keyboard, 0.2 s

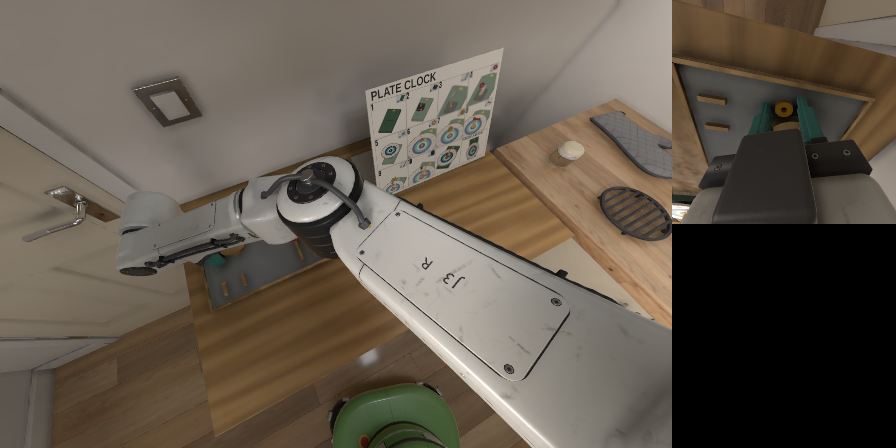R -326 575 184, 0 100 0, -74 0 67, 38. Base. Head -10 64. Camera 597, 0 90 44, 100 0 0

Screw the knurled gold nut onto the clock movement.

> s1 x6
